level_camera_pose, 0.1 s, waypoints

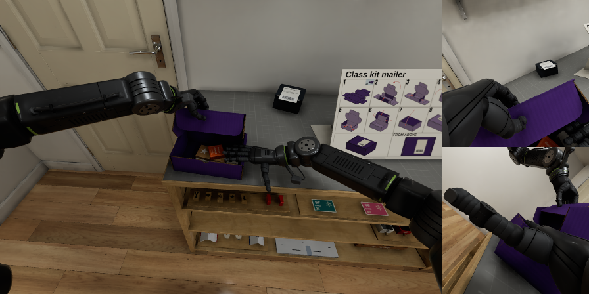R 81 514 389, -46 88 10, -87 -47 15, 81, tips 102 1 26, 28 123 77, 4 134 79, -15 126 77, -34 105 69. L -49 342 460, 46 88 9, -17 18 -97, 16, tips 15 -28 102, 17 -55 104, 3 -58 104, -10 -61 101, -23 -62 92. Base. Head 6 46. Camera 530, 0 72 69, 100 0 0
R520628347454588510413453515081t500500500i500500500m500500500r500500500l500500500 L488585365546588509483518403016t500500500i500500500m500500500r500500500l500500500 B500500500 E500500

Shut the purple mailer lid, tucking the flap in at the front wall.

R528625346454588508413453515081t500499501i491492510m500502498r499502497l503495506 L488585367545589502483511402001t498498500i500508499m500507499l500510500 E499500
